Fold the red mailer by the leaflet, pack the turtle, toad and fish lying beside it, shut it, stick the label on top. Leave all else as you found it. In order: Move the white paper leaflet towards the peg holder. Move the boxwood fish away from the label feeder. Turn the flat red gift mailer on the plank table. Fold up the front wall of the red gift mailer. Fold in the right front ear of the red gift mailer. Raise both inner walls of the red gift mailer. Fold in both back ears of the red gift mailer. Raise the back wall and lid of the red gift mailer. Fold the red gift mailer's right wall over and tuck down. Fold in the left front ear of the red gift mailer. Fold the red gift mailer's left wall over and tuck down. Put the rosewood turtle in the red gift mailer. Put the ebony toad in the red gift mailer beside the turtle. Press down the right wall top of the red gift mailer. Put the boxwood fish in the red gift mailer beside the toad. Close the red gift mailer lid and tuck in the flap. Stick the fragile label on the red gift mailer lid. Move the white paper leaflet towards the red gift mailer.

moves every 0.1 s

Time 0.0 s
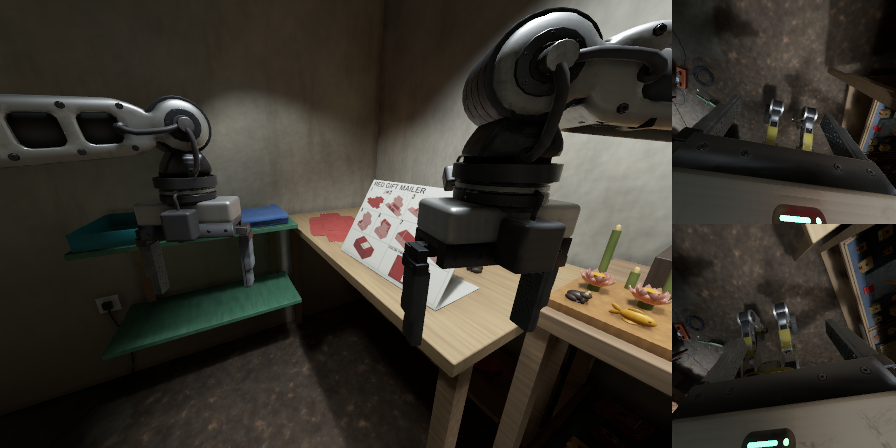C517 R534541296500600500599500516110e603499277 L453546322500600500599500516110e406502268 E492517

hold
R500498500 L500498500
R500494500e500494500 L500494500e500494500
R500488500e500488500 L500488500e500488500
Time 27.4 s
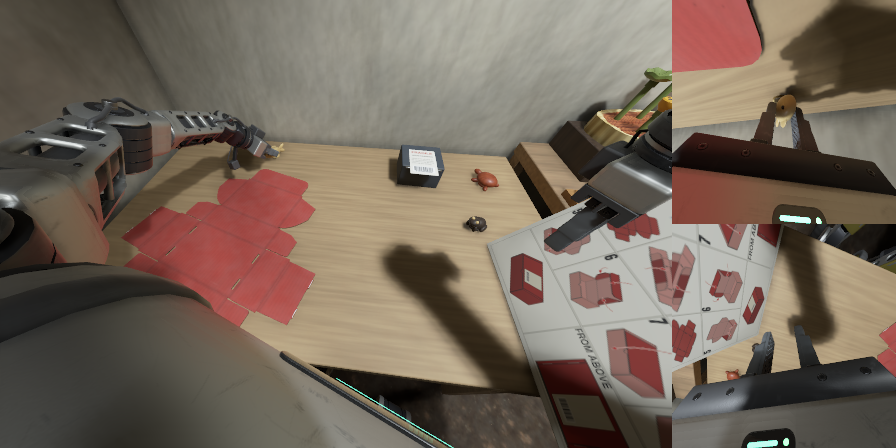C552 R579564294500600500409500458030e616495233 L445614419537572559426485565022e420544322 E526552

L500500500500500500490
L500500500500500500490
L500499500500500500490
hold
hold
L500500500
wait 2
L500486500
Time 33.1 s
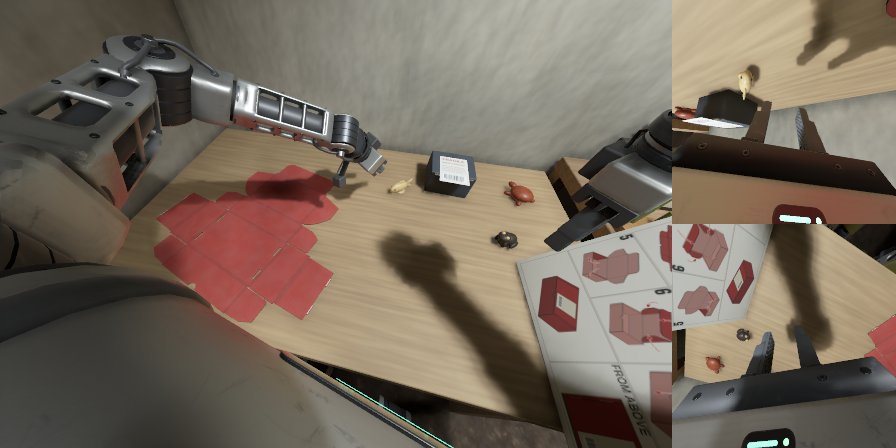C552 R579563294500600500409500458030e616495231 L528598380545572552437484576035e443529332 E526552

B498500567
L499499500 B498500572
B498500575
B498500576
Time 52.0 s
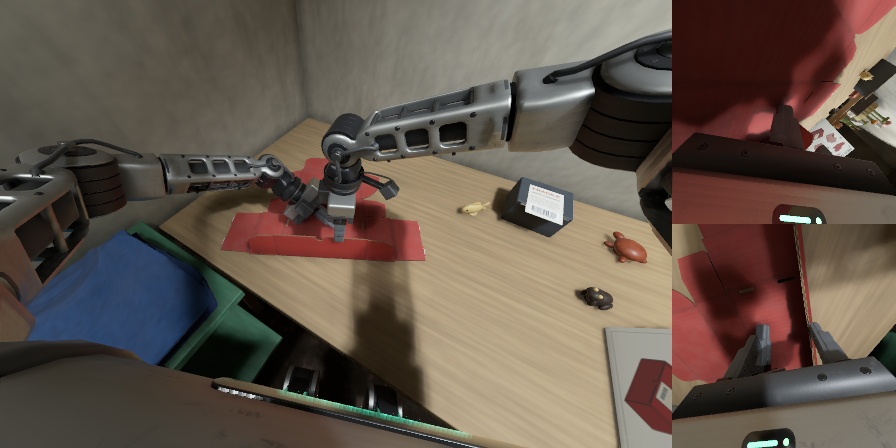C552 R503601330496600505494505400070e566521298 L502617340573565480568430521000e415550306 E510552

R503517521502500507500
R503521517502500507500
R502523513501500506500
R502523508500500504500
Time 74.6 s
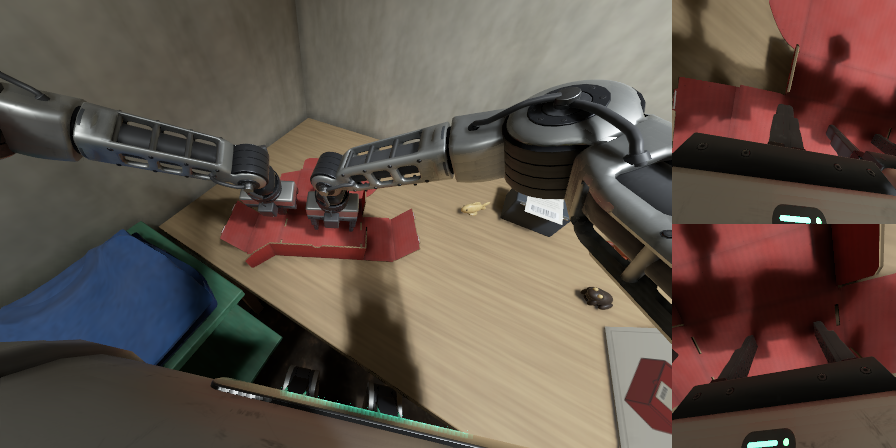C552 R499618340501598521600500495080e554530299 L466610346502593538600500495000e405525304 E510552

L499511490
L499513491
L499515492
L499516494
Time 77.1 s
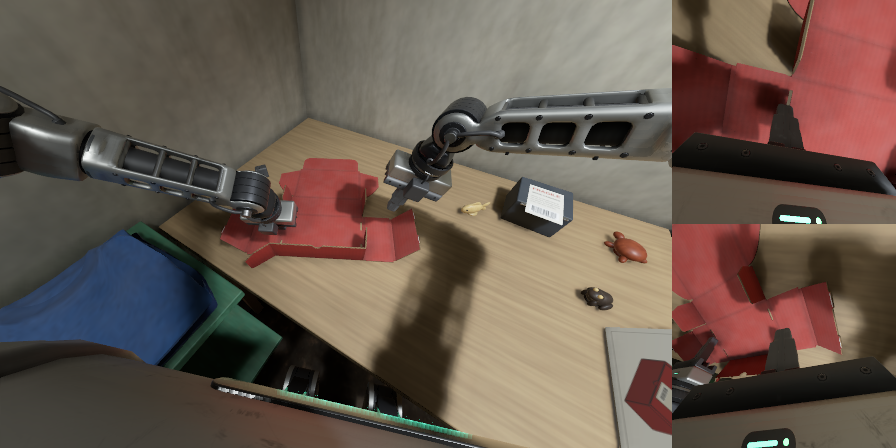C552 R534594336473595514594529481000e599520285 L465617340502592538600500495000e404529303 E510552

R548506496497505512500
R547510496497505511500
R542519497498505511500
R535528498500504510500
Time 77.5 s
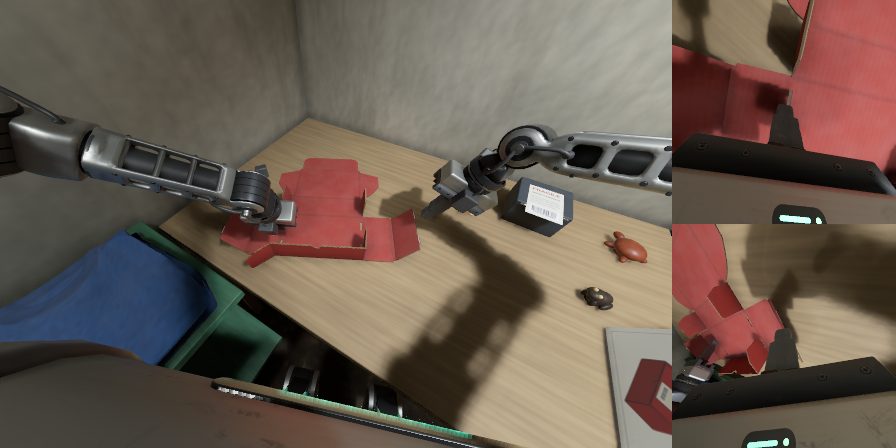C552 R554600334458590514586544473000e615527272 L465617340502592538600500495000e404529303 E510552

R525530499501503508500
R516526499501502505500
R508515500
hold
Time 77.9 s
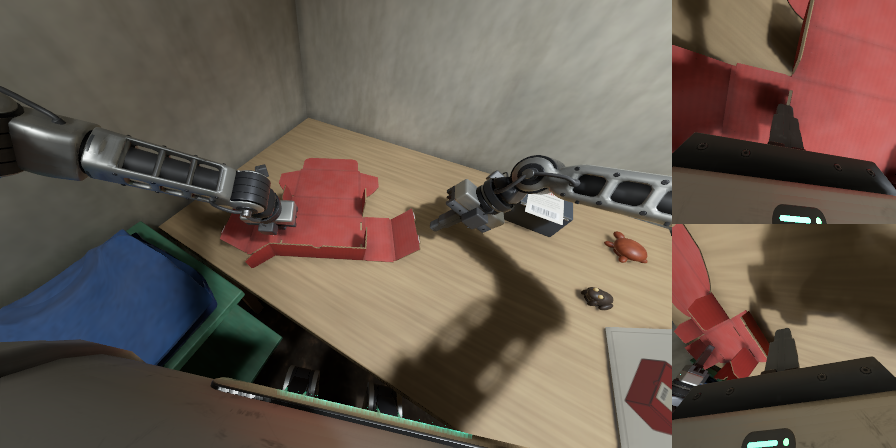C552 R560609334453587516582550472000e618535267 L465617340502592538600500495000e404529303 E510552

R500501501500501500500
hold
R500501500500500500500
hold
hold
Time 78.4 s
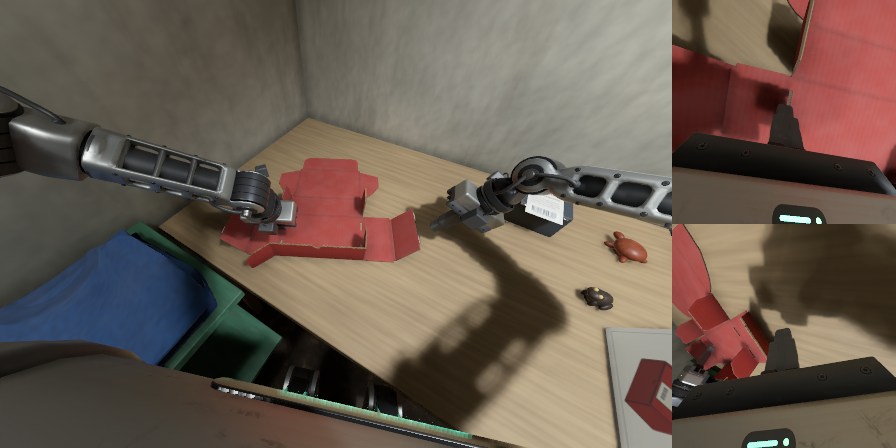C552 R560609334453587517582550472000e618535266 L465617340502592538600500495000e404529303 E510552

R493487502499499498500 L499498499499500500540
R485474503498498495500e494480511 L499490500498500500540e499490500
R475468503499497492500 L500484506497500500540
R466471503500496490500 L501486510495500501513
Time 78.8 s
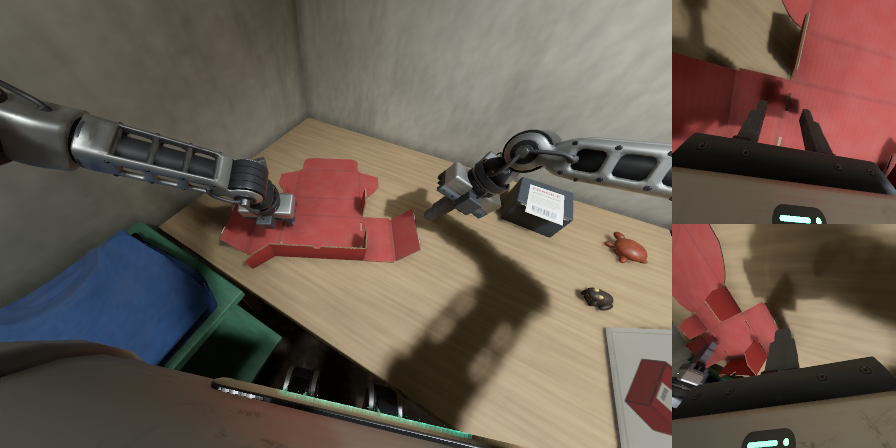C552 R552598335460591514587542474000e616528270 L465613341502594535600500495050e404526303 E510552

R458481504501495488500 L501492513493500501500
R453490506502495488500 L501497514492500500500
R450496505503495488500e457483535 L501499514492500500500
R450498505503495488500 L502498515493500500500
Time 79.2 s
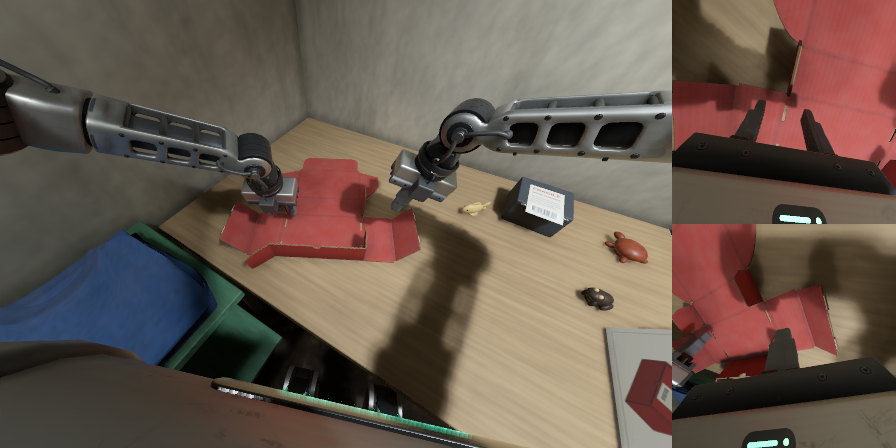C552 R531594337476596515595526482000e601520284 L465611347501597524600500495050e407524305 E510552

R450498505503495488500 L501498514493500501500
R450498505503495488500 L501499514493500501500
R450497506503495488500 L501499514493500500500
R452499506503495488500 L501499513492500500500
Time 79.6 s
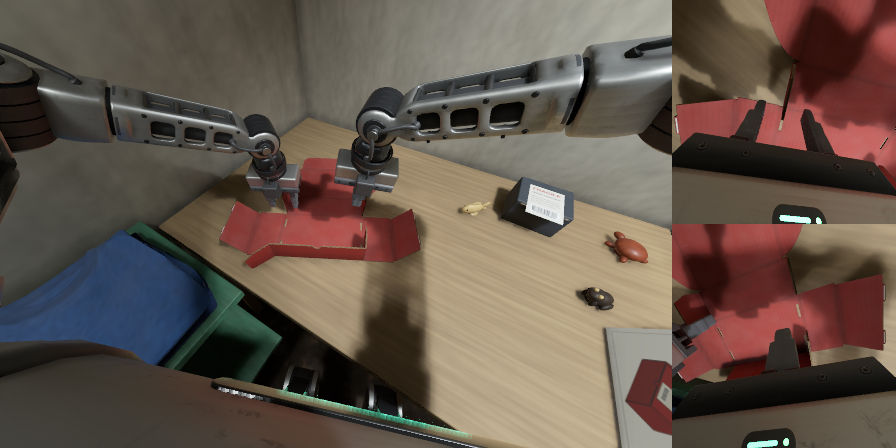C552 R509593339493598518599509490000e576516295 L466610353501599513600500495050e412524308 E510552

R460511504503495490500 L501499513492500501500
R471524502502496493500 L501499514493500501500
R485531501 L501499514494500500500
R495529501501500499500 L501499512494500500500
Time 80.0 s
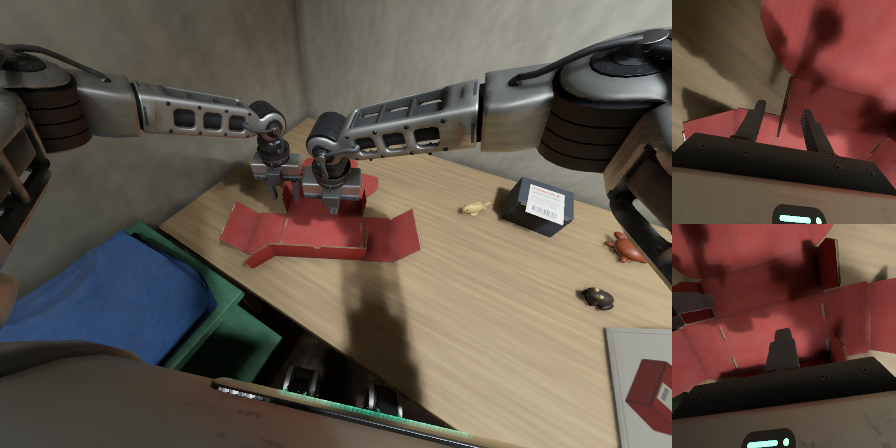C552 R499603340501598520600500494000e558521298 L466610359500600502600500495050e418526311 E510552

R500518500 L501499507
L501500502499500500500
hold
hold
L500500500
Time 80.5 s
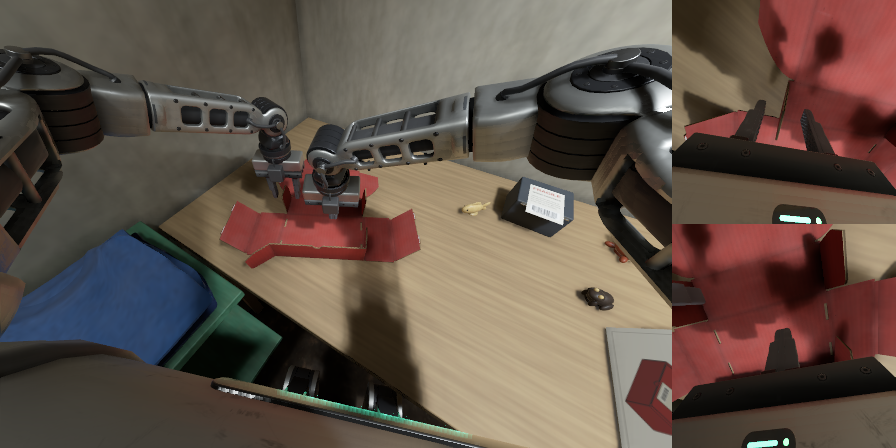C552 R499606339501598521600500494000e557523299 L466610360500600500600500495050e420527312 E510552

hold
hold
R500506500500500500540 L500500499500500500495
R500513500500500500540 L500500498
R500516500500500500540 L500500498500500500495
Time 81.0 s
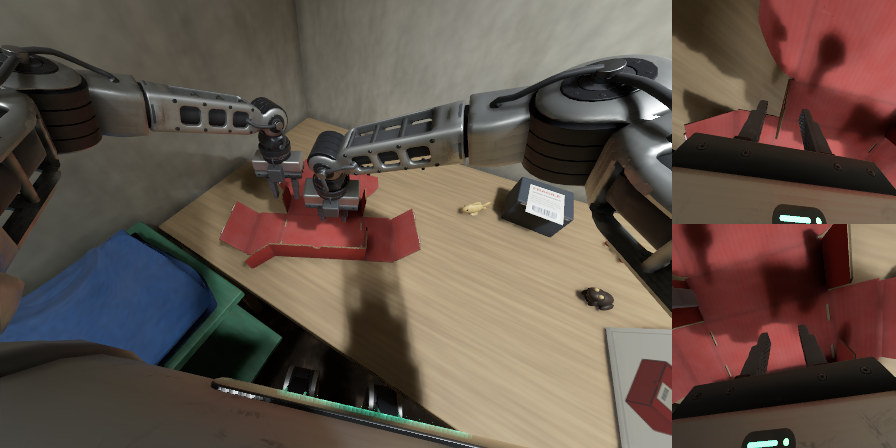C552 R499609340501598521600500494052e557525299 L466609360500600500600500495040e420527312 E510552

R500515499500500500540
R500514499 L500500500500500500495
R500515499
R500515500 L500500500500500500495
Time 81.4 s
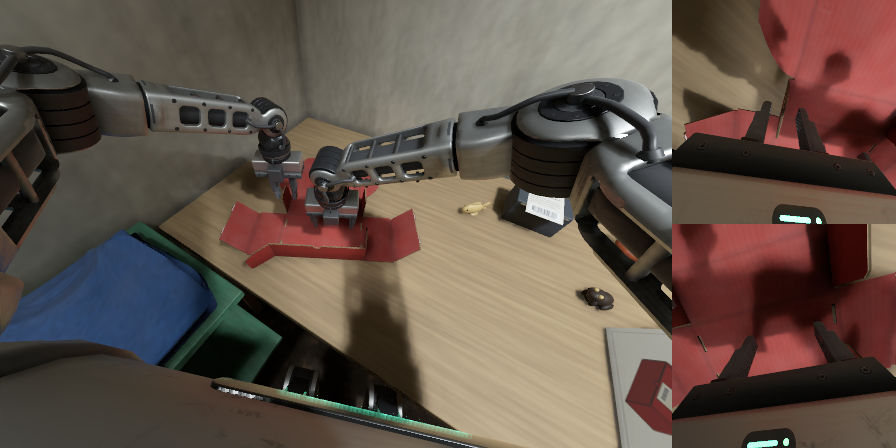C552 R499616339502598521600500494080e556529299 L466609360500600500600500495030e420527312 E510552

R500514500
R500513499 L500500500500500500495
R500513499500499500500e495505500
R500514499 L500502501500500500495
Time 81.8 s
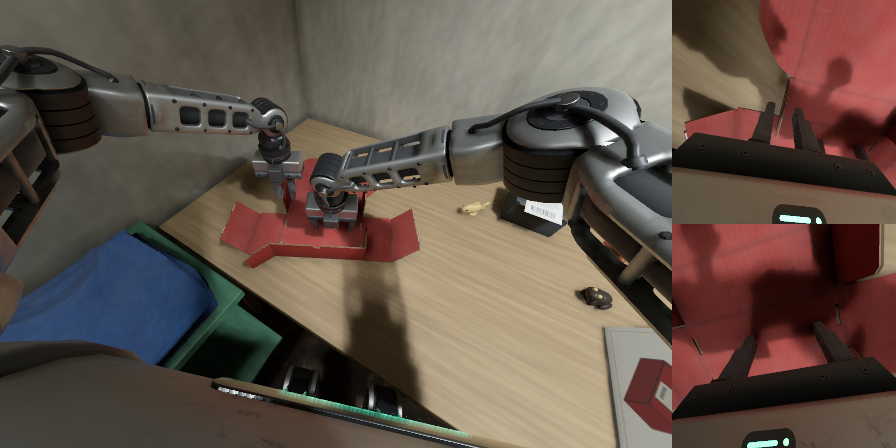C552 R499618340501598521600500494079e555531299 L466609360500600501600500495020e420527312 E510552

hold
L500502501499500500495
hold
L499500502500500500495
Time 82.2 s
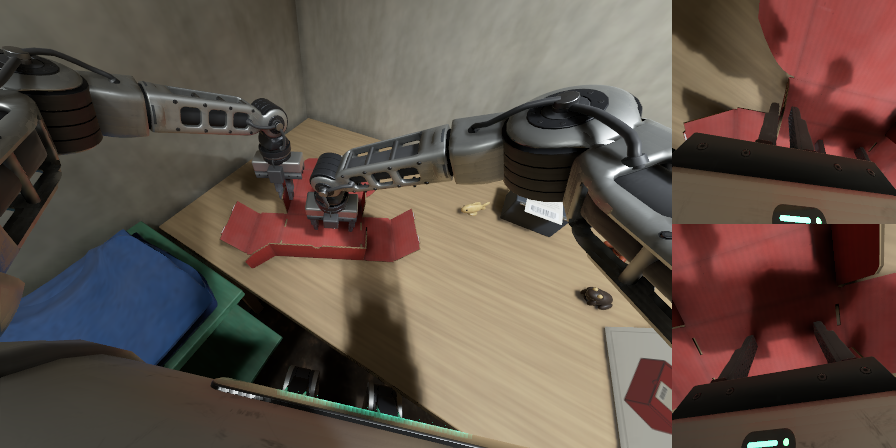C552 R499618340501598521600500494079e554530299 L466610360500600500600500495010e420527312 E510552

hold
L500501502500500500497
hold
L500501501499500500497
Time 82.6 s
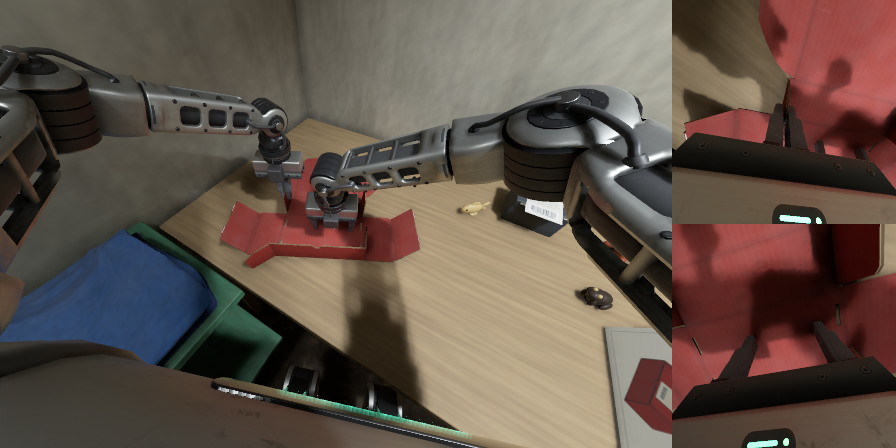C552 R499618340501598521600500494079e554530299 L466609360500600500600500495002e420527312 E510552

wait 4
L500501501500500500504
hold
L499501501502500500500
L499499499506500500500
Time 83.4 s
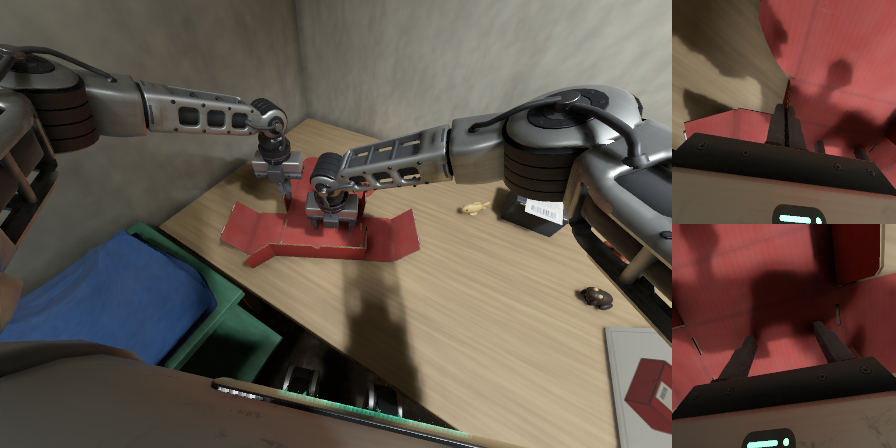C552 R499618340501598521600500494079e554530299 L466609360500600503600500495002e419527312 E510552

L499498498511500500500
L499498497515500499500e485487493
L498498496517500499500
L498498495517500499500
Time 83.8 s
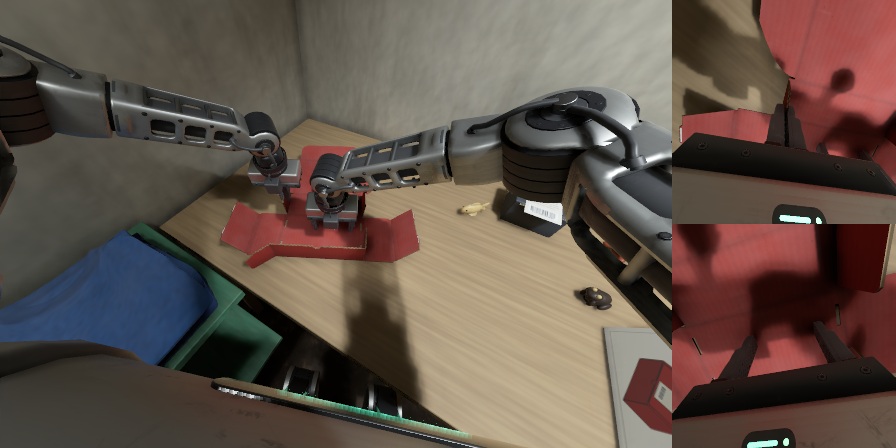C552 R499618340501598521600500494079e554531299 L466608358501596527600500495002e412523309 E510552

L498500493514500499500
L499501492508500500500
L499503490503500500500
L499504486
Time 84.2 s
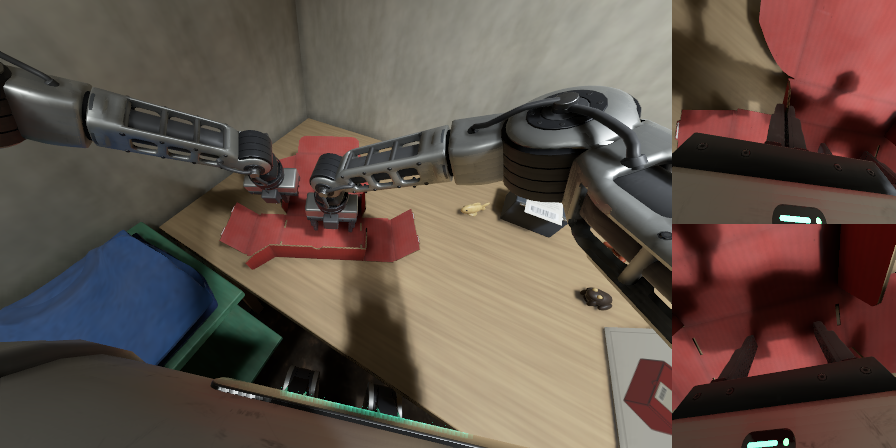C552 R498618339501598521600500495079e554531299 L466607355502591541600500496002e408522306 E510552

R501514500 L499506481
L500508479
L500511478495502501504
L500514477
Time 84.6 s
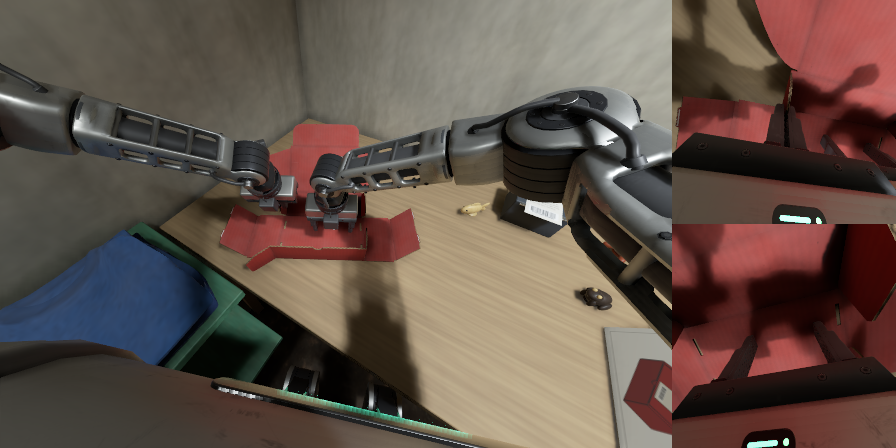C552 R498618339501598521600500496079e555531299 L465608350502591542600500497003e406523305 E510552

L500516478
L500519480
L500521483e497515499
L500524485e498517500
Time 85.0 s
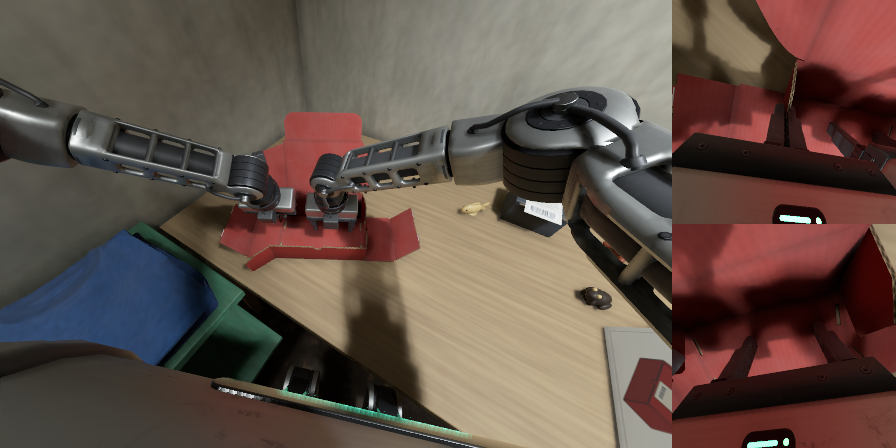C552 R498618340501598521600500496079e554531300 L465611344502591541600500496003e404525304 E510552

L499527487e502515501
L499529489
R502508501 L500525493
R502497501
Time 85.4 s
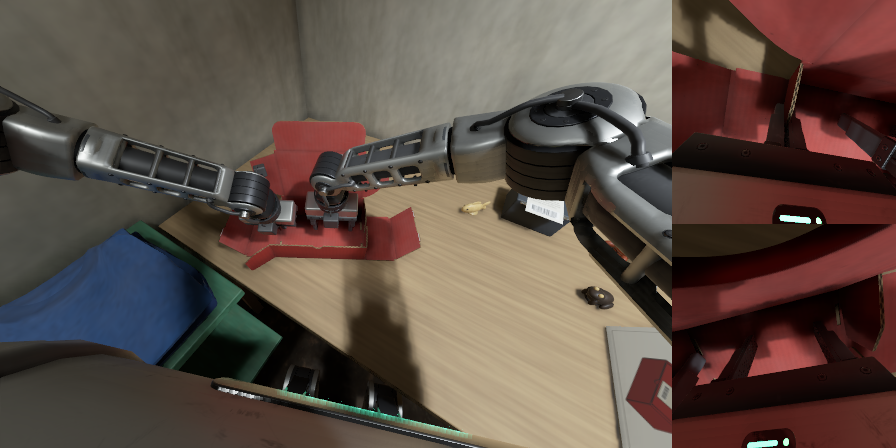C552 R499617339501598521600500496080e555530299 L465616340502591541600500496003e404529303 E510552

R502493501 L500512500
R500494501
hold
hold
hold
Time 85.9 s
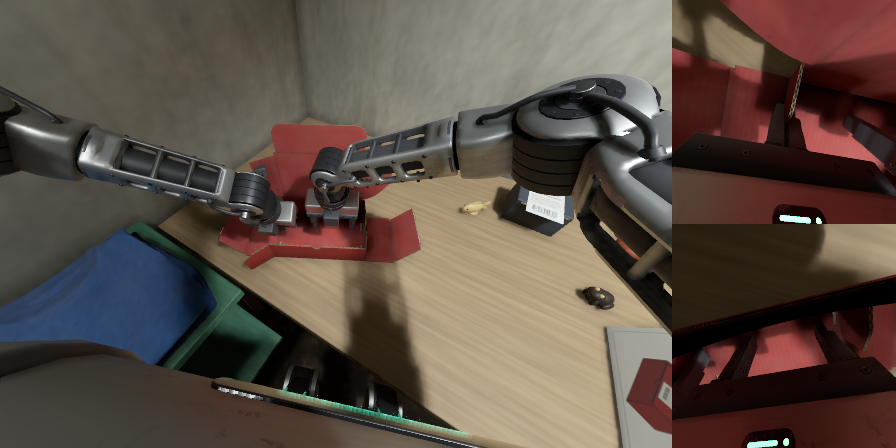C552 R499615339501598521600500495080e556528299 L465616340502592540600500495002e404529303 E510552

hold
hold
R500502502
hold
hold
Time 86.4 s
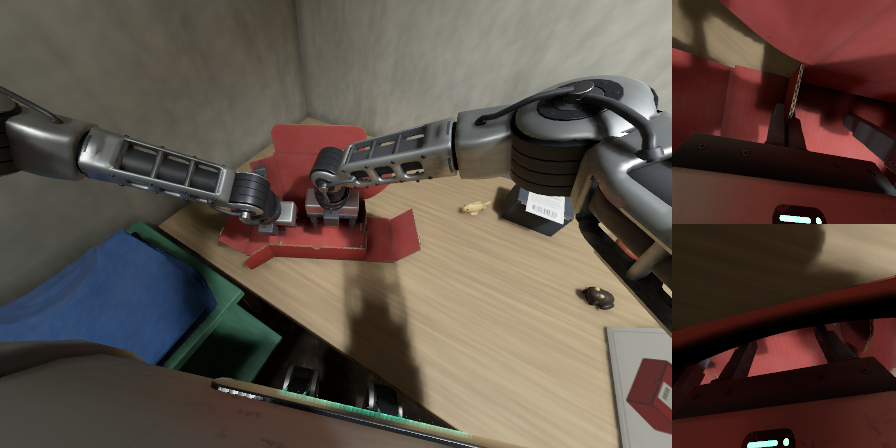C552 R499615340501598521600500495080e555529299 L465616339502592540600500495002e404529303 E510552

R500498501500500500460
R500486501500500500460
R500472501500500500460
R500461501500500500460
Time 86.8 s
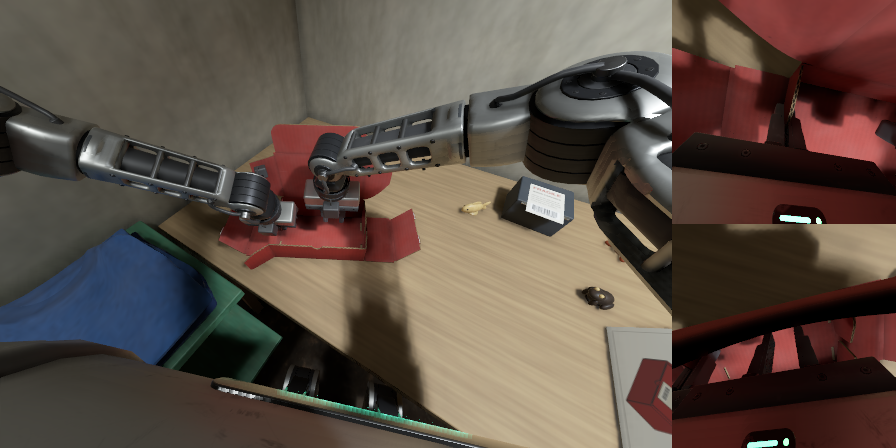C552 R499606339501598521600500495013e557525299 L465616340502592540600500495002e404529303 E510552

R502456501499501501500
R515463499498502504500
R530476498498503507500
R542490497497504510500
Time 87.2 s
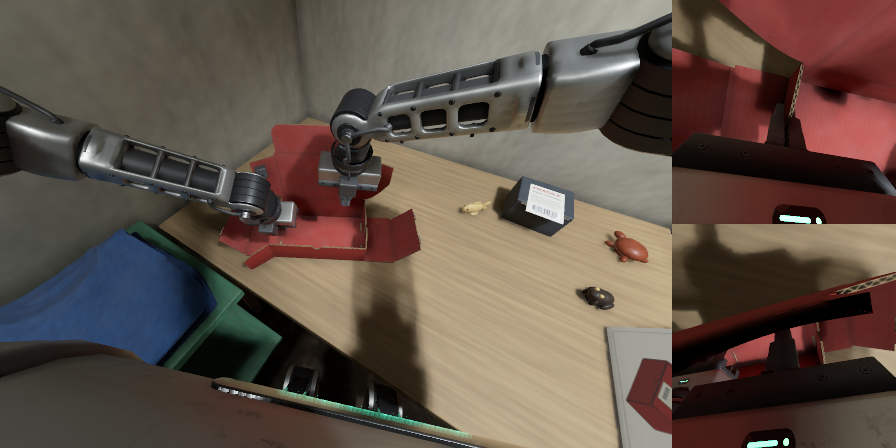C552 R508592339494598519599507491000e568515297 L465616340502592540600500495002e404529303 E510552

R546500496496505512500e557500485
R549505495496505512500
R549505496497505512500
R548504496497505512500
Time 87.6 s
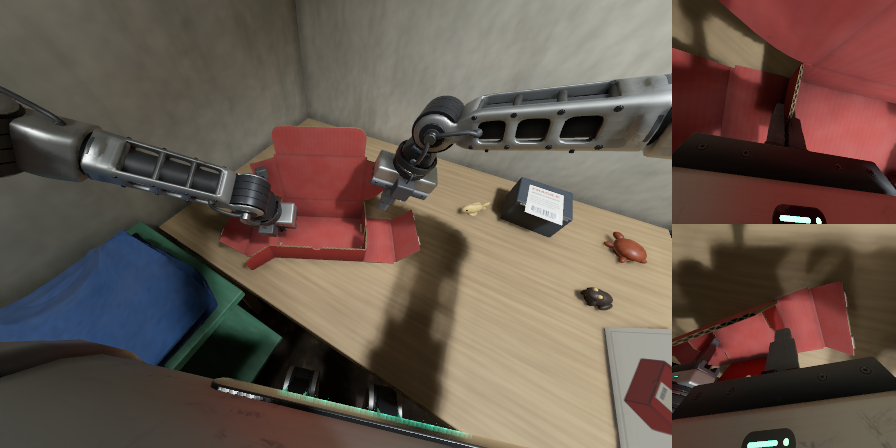C552 R529594337477596516595525483000e593518289 L465617340502592540600500495002e404529303 E510552

R548504496496505512500
R549506496496505512500
R547510497497505512500
R542520497499504511500
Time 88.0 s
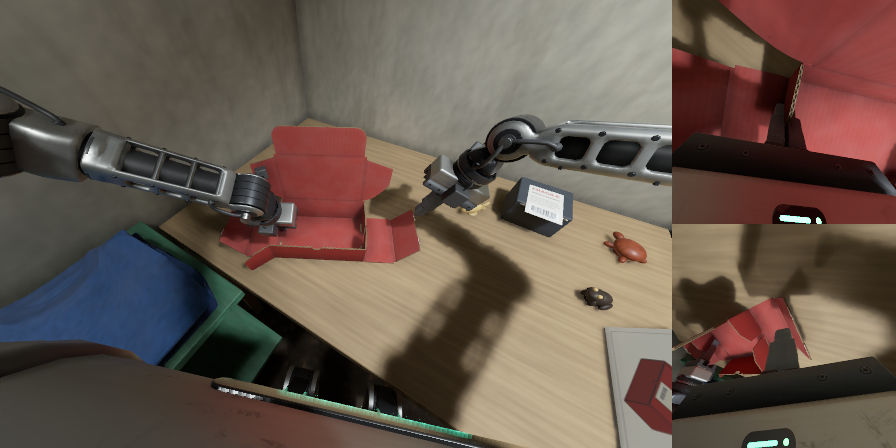C552 R550597335461591514588541475000e612525275 L465617340502592540600500495002e404529303 E510552

R535528498500504510500
R526530499500503507500e511519484
R516526500501502505500e505512492
R507516500e502507496
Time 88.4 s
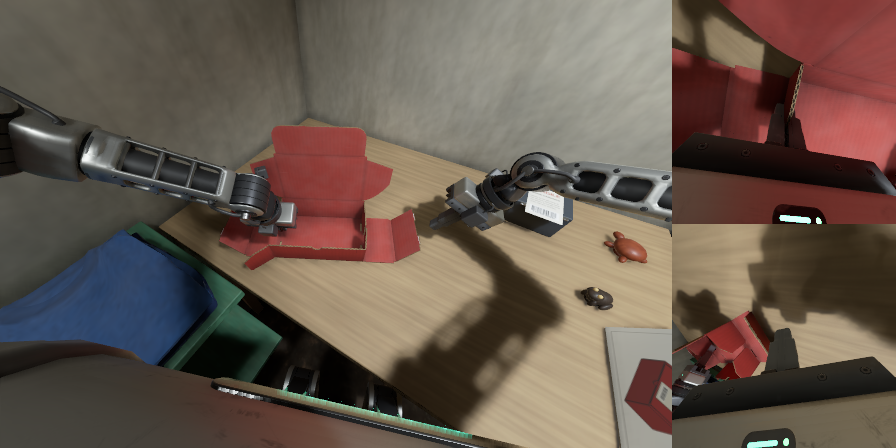C552 R560608334453587516582550472000e618533267 L465617340502592540600500495002e404529303 E510552

R502506501
hold
hold
hold
R489512502502499506500
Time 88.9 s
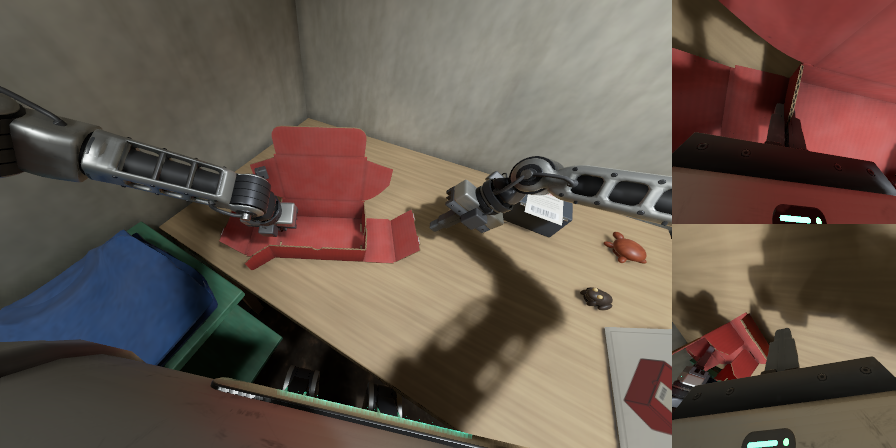C552 R560609334453587516582550472000e618534267 L465617340502592540600500495002e404529303 E510552

R478523502504497513500
R473522502504494515500
R471511503504491513500
R471504504503489510500
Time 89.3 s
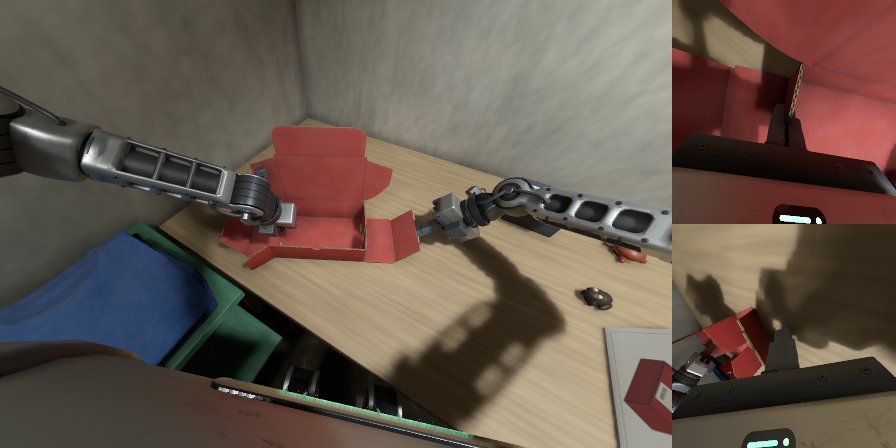C552 R549617335435575515572567482000e614546268 L465617339502592540600500495002e404529303 E510552

R474501503502490506500
R482495502501493502500
R489489502501497500500
R490484502502499495500
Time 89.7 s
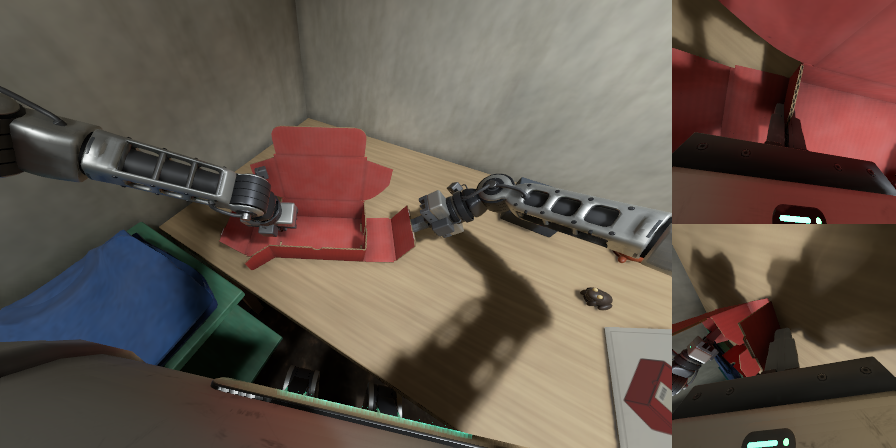C552 R541615336430571510570570491000e611548272 L465617340502592540600500495002e404529303 E510552

R488482501504500490500
R486481502505500487500e498468512
R485482502505501486500e494464515
R483482502506503487500
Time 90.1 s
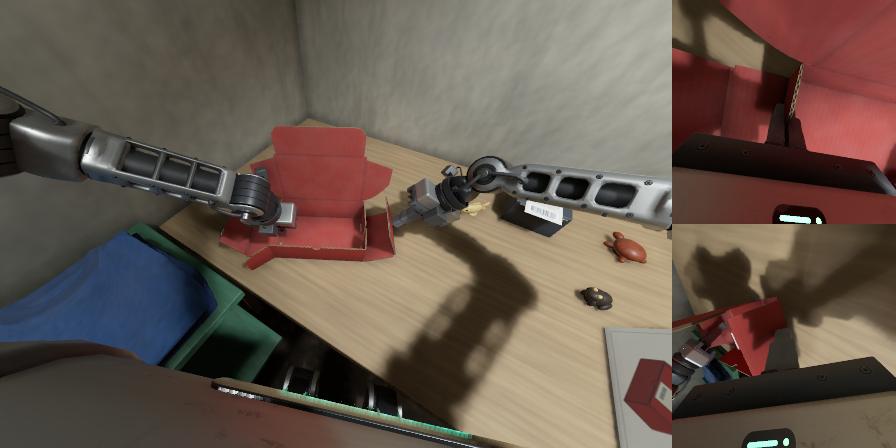C552 R536607336442580514580559495000e610536276 L465617340502592540600500495002e404530303 E510552

R481484502507504490500
R479485502507505492500
R477487502507505493500
R475490503508504494500
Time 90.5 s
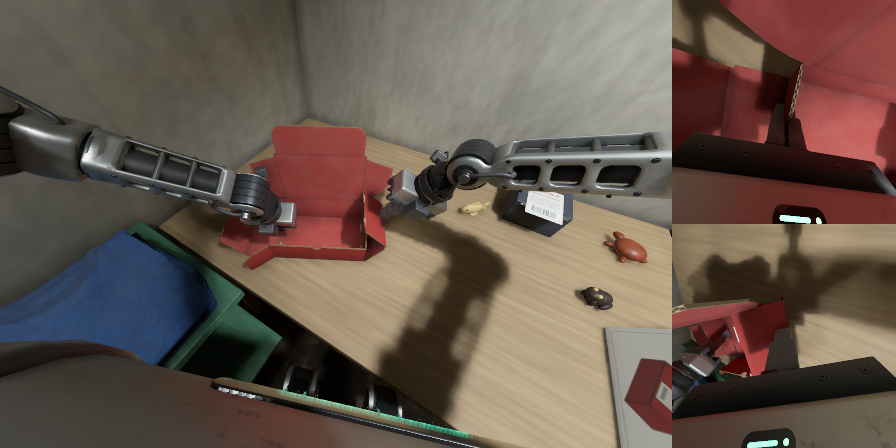C552 R527599336457586528589546496000e604524282 L465617340502592540600500495002e404529303 E510552

R477493503507504495500
R485496502504502497500
hold
hold
